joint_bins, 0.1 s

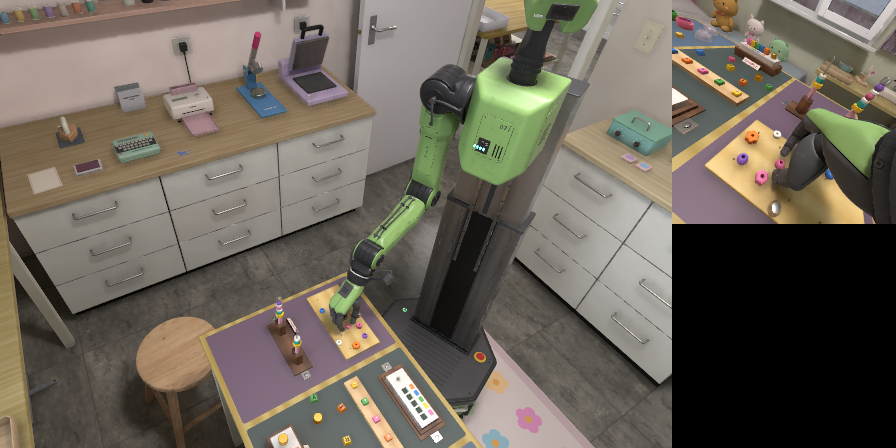R joints -5 -1 92 -49 15, 456 -148 806, 4 17 -98, 98 -21 0, 12, tips 15 27 124, 15 66 125, 6 43 74, -10 40 66. Torso joints 832. Base. Camera 1085 235 1925, -58 -42 -70, -62 79 5

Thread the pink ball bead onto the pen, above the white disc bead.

128 128 128 128 127 31 128 128 128 128 128 128 128 128 128 128 128 128 128 128 128 128
